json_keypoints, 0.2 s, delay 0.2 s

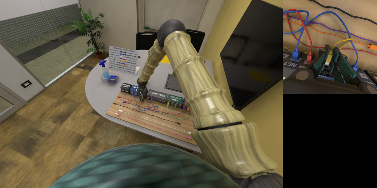R 782 -118 64, 0 -1 -100, 48 88 -1, 14. Camera 128 -12 886, 65 -10 -75, -15 -99 0
{"arm": {"points": [782.4, -117.7, 183.6, 774.2, -133.2, 63.7, 790.4, -103.4, 63.5]}}

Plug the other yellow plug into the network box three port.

{"arm": {"points": [789.1, -119.8, 183.2, 784.1, -129.3, 63.2, 793.7, -111.7, 63.1]}}
